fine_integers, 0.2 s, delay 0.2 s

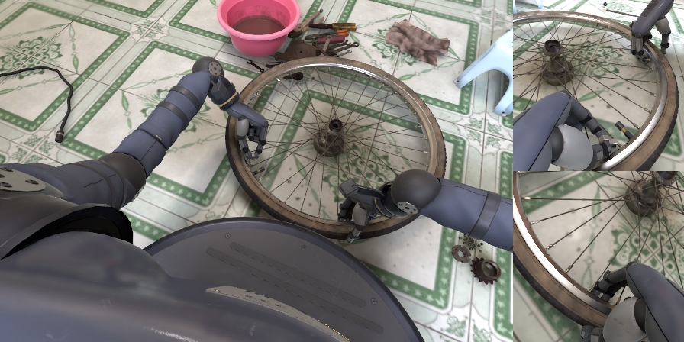R 369 -90 61, -50 -3 -87, 81 35 -47, 35, tips 16 19 125, 24 70 126, 6 69 125, -10 43 56, -22 42 51. L 459 190 75, -58 -24 -78, -51 85 12, 0, tips 16 -37 124, 16 -55 126, 6 -45 62, -10 -43 56, -22 -42 51. Camera 109 26 701, 43 19 -88, 40 -92 0
36898,-9001,6139,-15319,-22175,4375,3530,1562,1938,12455,2447,7010,12591,607,6925,12537,-1010,4300,5600,-2212,4228,5072,45852,19044,7469,7125,-23543,870,0,1649,-3687,12418,1633,-5490,12558,647,-4478,6246,-979,-4317,5600,-2223,-4183,5080

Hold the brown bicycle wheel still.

36920,-8977,6226,-15336,-22200,4310,2021,1938,5174,11505,2238,5254,12094,575,5420,11937,-1020,4316,5588,-2178,4237,5078,45920,19043,6879,5943,-22106,2116,0,1720,-4786,12040,1772,-4461,12202,636,-4499,6328,-987,-4331,5589,-2197,-4185,5071
